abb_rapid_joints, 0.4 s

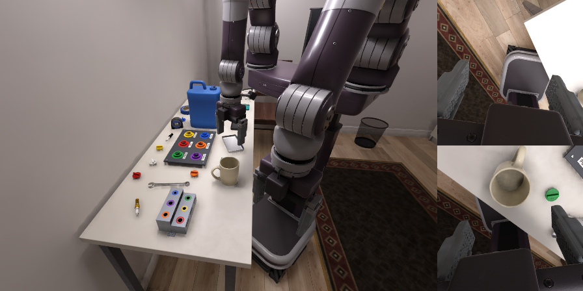R joints -20 27 28 117 0 8 20, 340 -88 222, 0 0 -100, 0 -100 0, 94. L joints 4 47 7 91 0 35 -4, 511 223 249, 0 0 -100, 0 -100 0, 94. Torso joints 842. Base. Camera 771 332 589, -55 -62 -56, -74 67 -2
T_ROB_R: MoveAbsJ [-19.9,27.1,27.9,117.0,-0.3,8.1,20.2], vmax, fine, tool0;
T_ROB_R: g_MoveTo 94.0;
T_ROB_L: MoveAbsJ [4.2,47.3,7.2,90.7,0.1,34.7,-4.3], vmax, fine, tool0;
T_ROB_L: g_MoveTo 94.0;
Set_torso [841.9];
Set_base [0.0,0.0,0.0];

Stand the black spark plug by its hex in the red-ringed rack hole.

T_ROB_R: MoveAbsJ [-19.7,27.0,28.0,117.2,0.2,7.9,19.5], vmax, fine, tool0;
T_ROB_L: MoveAbsJ [4.0,47.2,7.2,90.8,-0.1,34.7,-3.9], vmax, fine, tool0;
Set_base [16.2,34.8,9.8];
